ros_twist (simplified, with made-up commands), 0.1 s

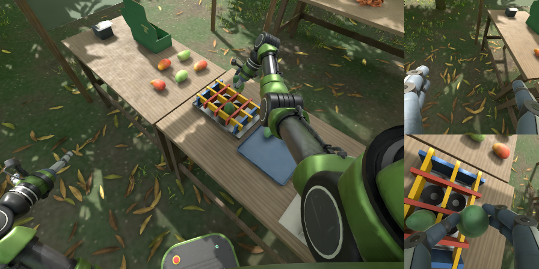R 781 -389 200, 52 10 -85, 72 -58 37, 36, tips 0 -26 144, 12 24 146, -12 32 146. L 471 384 298, 77 28 -57, 34 -94 0, 126, tips 0 75 145, 12 -74 147, -12 -74 147. Base. Head -16 57. Camera 103 -20 862, 52 -15 -84, -27 -96 0

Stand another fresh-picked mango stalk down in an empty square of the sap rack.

right_twist: {linear: {x: -0.012, y: 0.145, z: -0.009}, angular: {x: 0.50, y: -0.04, z: -0.45}}
right_gripper: {position: 0.021}
right_thumb: {thumb_x: 0.000, thumb_y: 0.000, thumb_z: 0.000}
right_index: {index_x: 0.000, index_y: 0.000, index_z: 0.000}
right_middle: {middle_x: 0.000, middle_y: 0.000, middle_z: 0.000}
left_twist: {linear: {x: 0.000, y: 0.000, z: 0.000}, angular: {x: 0.00, y: 0.00, z: 0.00}}
left_gripper: {position: 0.126}
left_thumb: {thumb_x: 0.000, thumb_y: 0.000, thumb_z: 0.000}
left_index: {index_x: 0.000, index_y: 0.000, index_z: 0.000}
left_middle: {middle_x: 0.000, middle_y: 0.000, middle_z: 0.000}
cmd_vel: {linear: {x: 0.000, y: 0.000}, angular: {z: 0.00}}
head: {pan: 0.00, tilt: 0.00}
